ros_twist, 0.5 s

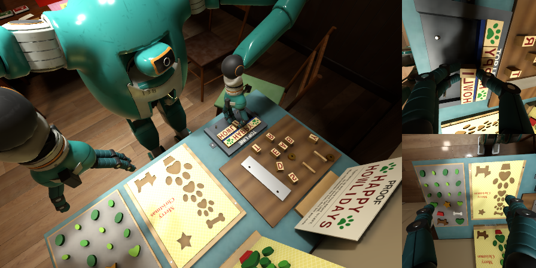R 371 -289 265, 0 0 -100, 0 100 0, 126, tips 0 -75 146, 12 74 147, -12 74 147. L 353 185 45, 25 -1 -97, 97 1 25, 27, tips 0 21 145, 12 -23 146, -12 -23 147. Base. Camera 617 -188 664, -43 32 -85, 63 78 -3

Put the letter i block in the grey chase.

right_twist: {linear: {x: 0.000, y: 0.000, z: 0.000}, angular: {x: 0.00, y: 0.00, z: 0.00}}
right_gripper: {position: 0.126}
right_thumb: {thumb_x: 0.000, thumb_y: 0.000, thumb_z: 0.000}
right_index: {index_x: 0.000, index_y: 0.000, index_z: 0.000}
right_middle: {middle_x: 0.000, middle_y: 0.000, middle_z: 0.000}
left_twist: {linear: {x: 0.010, y: -0.002, z: 0.005}, angular: {x: 0.00, y: 0.00, z: 0.00}}
left_gripper: {position: 0.042}
left_thumb: {thumb_x: 0.000, thumb_y: 0.019, thumb_z: 0.000}
left_index: {index_x: 0.000, index_y: -0.017, index_z: 0.000}
left_middle: {middle_x: 0.000, middle_y: -0.018, middle_z: 0.000}
cmd_vel: {linear: {x: 0.000, y: 0.000}, angular: {z: 0.000}}
